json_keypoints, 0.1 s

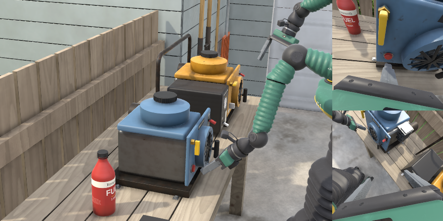R 332 -328 1211, 43 8 -90, 69 -67 26, 110. L 644 89 892, 66 -32 -68, -44 -90 0, 0. Base. Camera 817 1711 1746, -1 -94 -35, -100 0 2
{"right": {"points": [280.6, -337.8, 1318.7, 287.0, -284.1, 1193.4, 376.6, -371.9, 1227.8]}, "left": {"points": [564.3, 127.7, 972.8, 639.2, 79.8, 891.5, 648.0, 97.8, 891.5]}, "base": [0.0, 0.0, 0.000]}

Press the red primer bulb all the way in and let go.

{"right": {"points": [280.7, -337.6, 1318.7, 287.0, -284.0, 1193.3, 376.6, -371.7, 1227.8]}, "left": {"points": [561.0, 131.8, 973.3, 635.2, 83.2, 891.9, 644.3, 101.1, 892.0]}, "base": [-0.1, 0.1, 0.000]}
